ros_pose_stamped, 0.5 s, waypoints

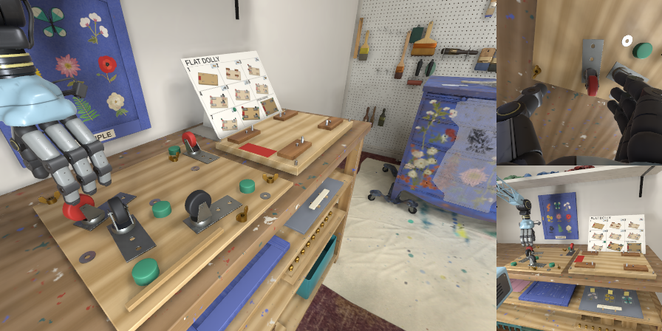R 841 141 109, 1 0 -100, -100 -6 -1, 119, tips 0 -72 176, 30 70 178, 0 70 178, -30 70 178. Base. Camera 357 304 321, 42 -77 -48, -89 -46 -4
pose: {position: {x: 0.8412, y: 0.1410, z: 0.1088}, orientation: {x: -0.729, y: 0.685, z: -0.003, w: 0.003}}
gripper: {position: 0.1194}
thumb: {thumb_x: 0.0000, thumb_y: -0.0725, thumb_z: 0.1763}
index: {index_x: 0.0303, index_y: 0.0702, index_z: 0.1779}
middle: {middle_x: 0.0000, middle_y: 0.0702, middle_z: 0.1778}
ring: {ring_x: -0.0303, ring_y: 0.0699, ring_z: 0.1785}
base: {forward: 0.0000, left: 0.0000, turn_left: 0.000}

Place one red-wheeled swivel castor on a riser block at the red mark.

pose: {position: {x: 0.8406, y: 0.1434, z: 0.0630}, orientation: {x: -0.741, y: 0.672, z: -0.004, w: -0.001}}
gripper: {position: 0.1066}
thumb: {thumb_x: 0.0000, thumb_y: -0.0660, thumb_z: 0.1761}
index: {index_x: 0.0303, index_y: 0.0636, index_z: 0.1779}
middle: {middle_x: 0.0000, middle_y: 0.0642, middle_z: 0.1778}
ring: {ring_x: -0.0303, ring_y: 0.0634, ring_z: 0.1779}
